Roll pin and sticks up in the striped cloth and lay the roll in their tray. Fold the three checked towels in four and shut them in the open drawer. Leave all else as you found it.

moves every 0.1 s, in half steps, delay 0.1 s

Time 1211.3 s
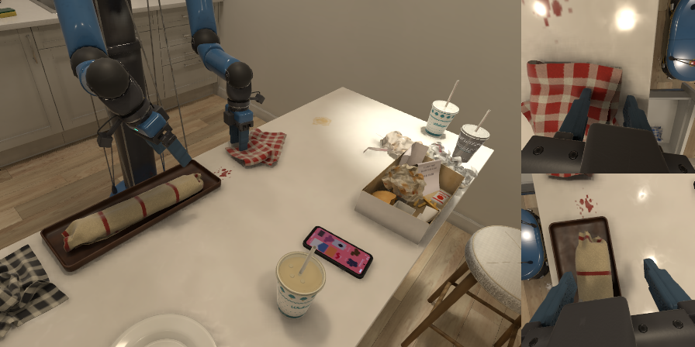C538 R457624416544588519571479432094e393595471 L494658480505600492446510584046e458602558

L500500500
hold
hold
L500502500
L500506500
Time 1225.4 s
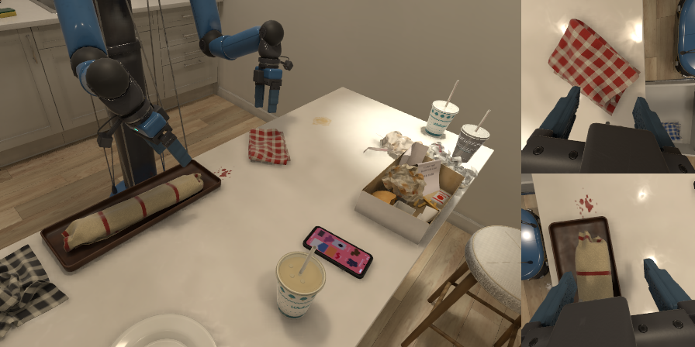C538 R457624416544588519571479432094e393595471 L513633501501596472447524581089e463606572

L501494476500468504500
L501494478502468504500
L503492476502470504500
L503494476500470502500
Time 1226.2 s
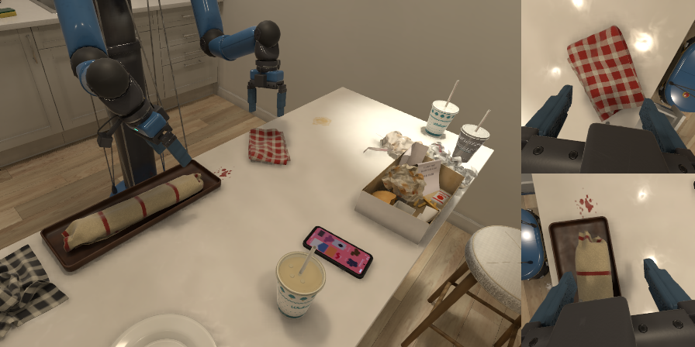C538 R457624416544588519571479432094e393595471 L514631490508597476414519547094e465603563

L501498482502476502500
L501498488500482502500
L502498494
L500500498500498500500
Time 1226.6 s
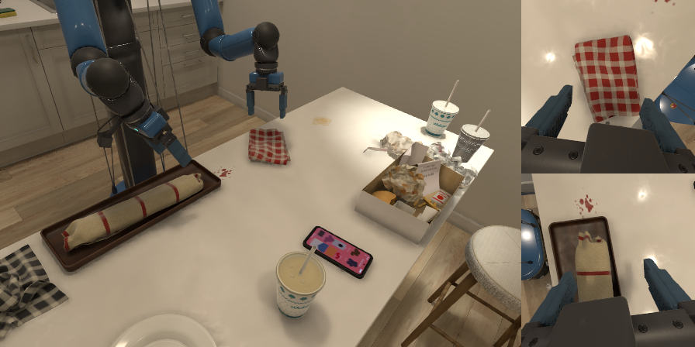C538 R457624416544588519571479432094e393595471 L515631487510597478407517532094e465601561

hold
hold
hold
hold
R500504500 L500504500
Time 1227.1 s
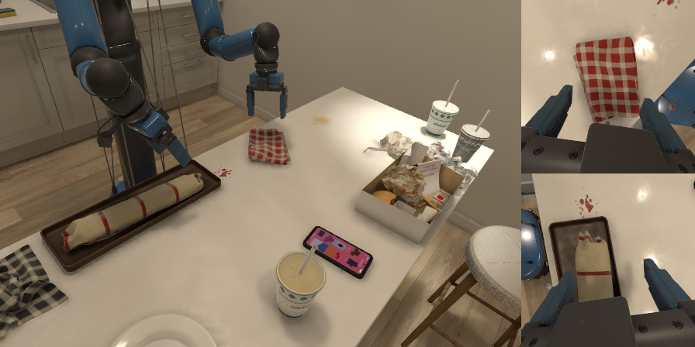C538 R457624416544588519571479432094e393595471 L515631487511597479407517532094e465601561

R500518500e500518500 L500516500e500518500
R498534500e500536500 L500532500e500536500
R498544500e500544500 L500544500e500544500
R500544500e500542500 L500544500e498542502
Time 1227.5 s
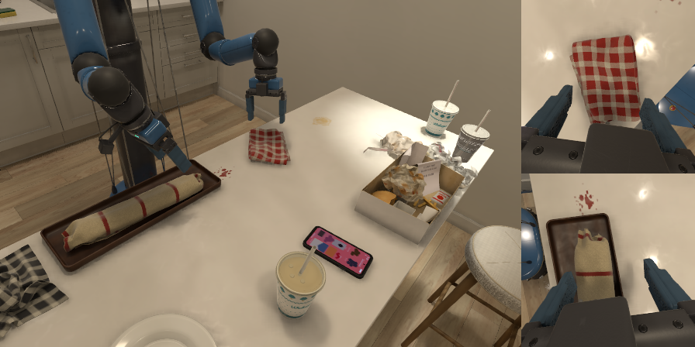C538 R457630416544588519571479432094e393601471 L515637487511597478407517532094e465608561

R500538500e500540500 L500538500e500540500
R500524500e502530498 L500524500e502532498
hold
hold
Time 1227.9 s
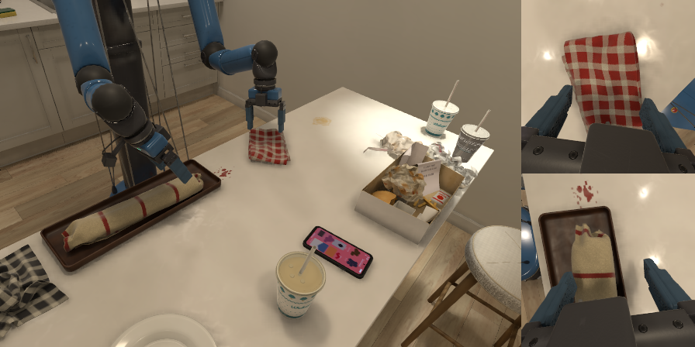C538 R457636415544588519571480432094e393608471 L515643486511597478407517532094e465614560

hold
hold
hold
L500500496502506500492
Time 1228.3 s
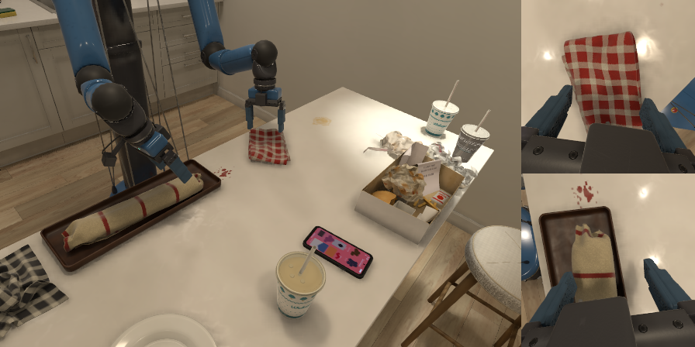C538 R457636416544588519571479432094e393607471 L515643487511597478407517532094e465614560

L501500490502514500500
L501500484504522500500
L503500480506528500492
L503500478506532500500
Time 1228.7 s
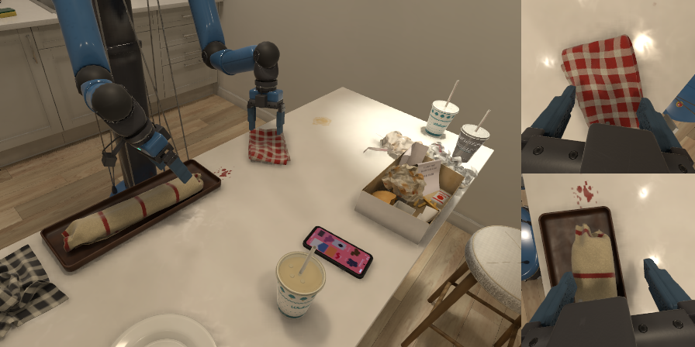C538 R457636416544588519571479432094e393607471 L515643483507598480413516547079e468611557

L503500478506532498493
L501500480506532498500
L501498480506530500500
L503498482506530500500
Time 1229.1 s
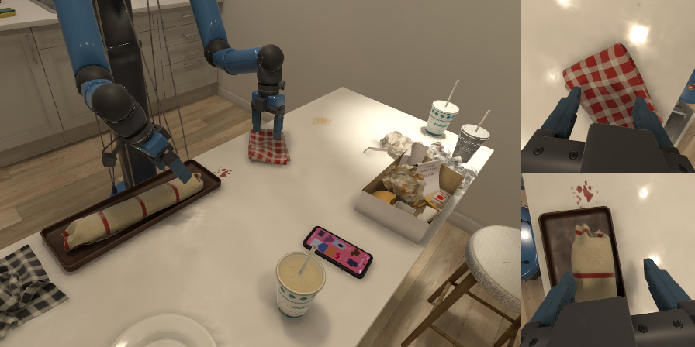C538 R457636416544588519571479432094e393607471 L516643478504599484427514567072e470607552

L503500482506532500500
L503500482506532500500
L501500482508530498492
L501502482508530498500
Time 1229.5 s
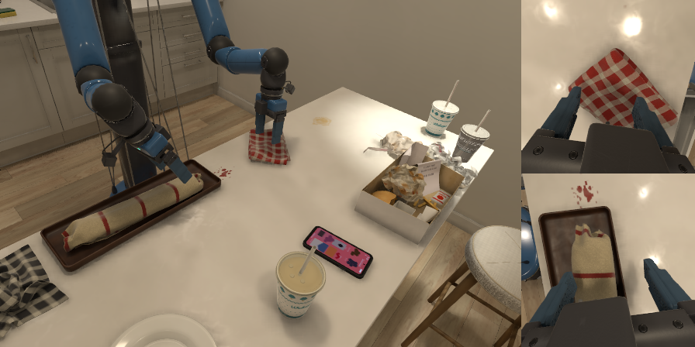C538 R457636416544588519571479432094e393607471 L516644475501599488443511582072e472604548

L501502482508530500500
L501504482508530500500
L501508484508530500494
L503510484508530500500
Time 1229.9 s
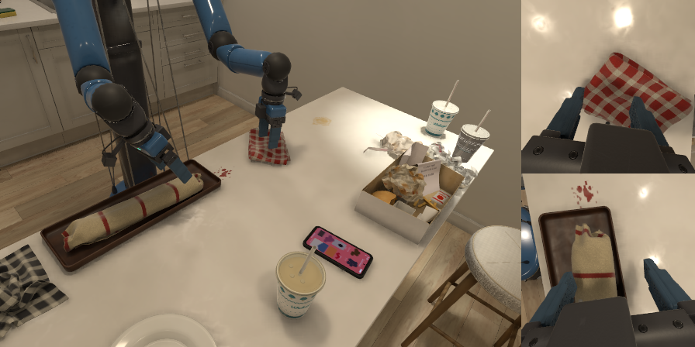C538 R457636416544588519571479432094e393607471 L517645470499600495467504594058e475597540

L503512484508530498500
L501514484510530497500
L499514486510530499500
L501510488506524500500
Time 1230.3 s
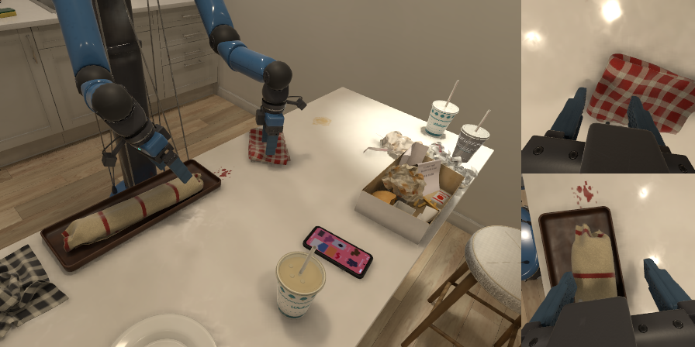C538 R457636416544588519571479432094e393607471 L517648467499600503490497599058e477589534

L502506494504516498500
L500502496502508498500
L500500500500502500500
hold
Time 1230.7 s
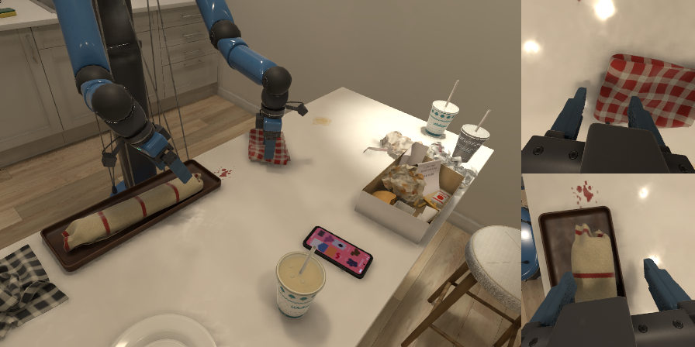C538 R457636415544588519571479432094e393607471 L517649466500600505497495600058e477587532

hold
L500506500500502500500
L500512502502502500500
L502518504502504500500
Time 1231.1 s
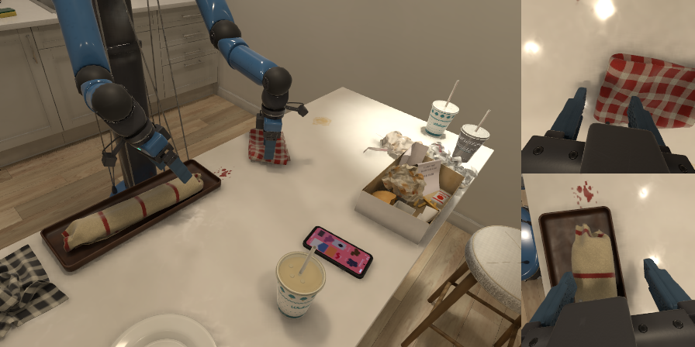C538 R457636416544588519571479432094e393607471 L517651466500600505498495600058e477586532

L504522504502506500500
L504524506502506500500
L502522504502506500500
L502520504502504500500
